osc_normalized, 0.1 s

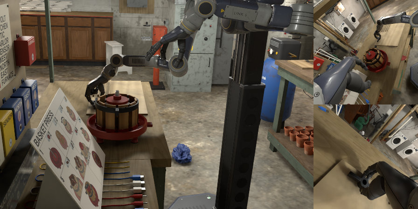R 587 -229 35, 0 0 -100, 99 -16 0, 23, tips 15 27 124, 24 65 126, 5 64 125, -10 40 62, -21 40 56. L 369 304 350, -1 0 -100, -70 72 1, 66, tips 15 -31 124, 21 -81 125, 4 -145 110, -15 -129 111, -32 -113 97. Base. Camera 751 1437 621, -26 -90 -34, -96 27 4

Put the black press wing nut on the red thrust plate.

[-0.003, 0.011, 0.019, -0.001, 0.001, 0.014, 0.83, 0.000, 0.000, 0.000, 0.000, 0.000, 0.000, 0.000, 0.000, 0.000, 0.000, 0.000, -0.010, -0.004, -0.001, -0.007, 0.000, 0.000, 0.000, 0.000, 0.000, 0.000, -0.37, 0.000, 0.000, 0.000, 0.000, 0.000, 0.000, 0.000, 0.000, 0.000, 0.000, 0.000, 0.000, 0.000, 0.000, 0.000, 0.000, 0.000, 0.000]
